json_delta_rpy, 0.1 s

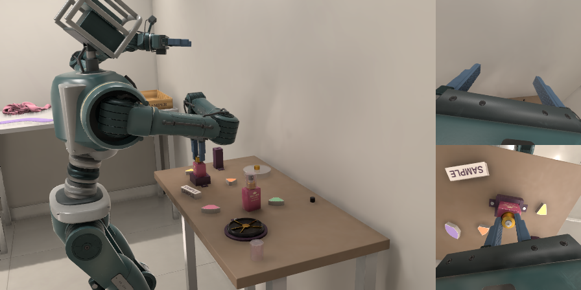R 378 71 98, 0 0 -100, -36 93 0, 26. L 402 204 501, 91 -40 -7, -40 -91 11, 110. Base. Camera -140 -1397 595, 36 89 -28, 92 -39 -4

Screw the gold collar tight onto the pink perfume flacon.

{"right": {"position": {"x": -0.1, "y": 0.1, "z": 0.9}, "rotation": {"roll": -0.1, "pitch": 0.0, "yaw": -12.1}, "grip": 0.00}}
